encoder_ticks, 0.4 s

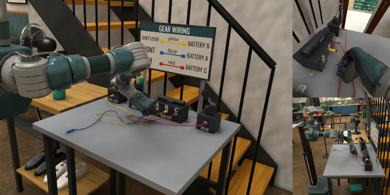R joints 97 20 -126 82 -117 85 -7, 656 -169 35, 48 -4 -88, -8 -100 0, 0, tips 18 35 106, 19 55 108, 6 45 63, -10 43 56, -22 41 51. Torso joints 737. Base. Camera -341 -846 545, 77 55 -33, 59 -81 4
3150,2280,616,2977,718,3019,1972,0,18,35,106,19,55,108,6,45,63,-10,43,56,-22,41,51,737,0,0,2048

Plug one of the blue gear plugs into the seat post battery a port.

3145,2268,615,2942,723,3005,1954,0,19,39,104,20,50,105,6,45,64,-11,44,56,-21,41,51,738,0,0,2048
